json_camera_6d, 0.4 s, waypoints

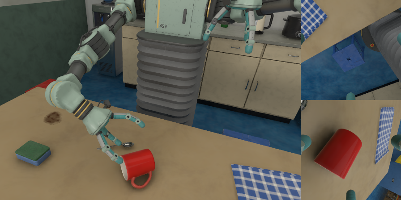R -78 133 647, 73 63 26, 48 -22 -85, 130, tips 0 -73 147, 63 37 147, -63 37 147. L 253 -182 618, -5 85 52, -94 -22 28, 142, tips 0 82 147, 71 -41 147, -71 -41 147. Camera 1301, 5 -85 -52
{"right": {"position": [-0.078, 0.133, 0.647], "rotation": [0.479, -0.747, 0.461, 0.480, -0.217, -0.850], "gripper": 0.130, "thumb": [0.000, -0.073, 0.147], "index": [0.063, 0.037, 0.147], "middle": [-0.063, 0.037, 0.147]}, "left": {"position": [0.253, -0.182, 0.618], "rotation": [-0.351, 0.472, -0.809, -0.935, -0.223, 0.275], "gripper": 0.142, "thumb": [0.000, 0.082, 0.147], "index": [0.071, -0.041, 0.147], "middle": [-0.071, -0.041, 0.147]}}

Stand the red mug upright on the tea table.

{"right": {"position": [-0.078, 0.131, 0.647], "rotation": [0.481, -0.746, 0.460, 0.480, -0.215, -0.850], "gripper": 0.130, "thumb": [0.000, -0.072, 0.147], "index": [0.064, 0.037, 0.147], "middle": [-0.064, 0.037, 0.147]}, "left": {"position": [0.249, -0.100, 0.667], "rotation": [-0.350, 0.471, -0.809, -0.935, -0.222, 0.275], "gripper": 0.142, "thumb": [0.000, 0.082, 0.147], "index": [0.071, -0.041, 0.147], "middle": [-0.071, -0.041, 0.147]}}
